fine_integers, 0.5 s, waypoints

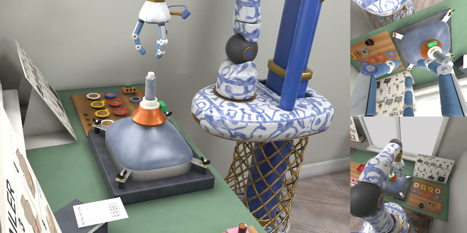R 406 53 327, 0 1 -100, 76 64 1, 45, tips 0 -31 146, 26 15 146, -26 15 147. Base. Camera 819 1152 711, -37 -81 -46, -92 38 8
40627,5337,32692,-13202,-28401,-186,4461,0,-3091,14619,2595,1499,14647,-2611,1484,14657,0,0,0

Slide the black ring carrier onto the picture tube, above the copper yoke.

35052,-8764,19891,-13197,-28400,-71,4710,0,-3170,14637,2680,1581,14666,-2768,1546,14702,1,1,0
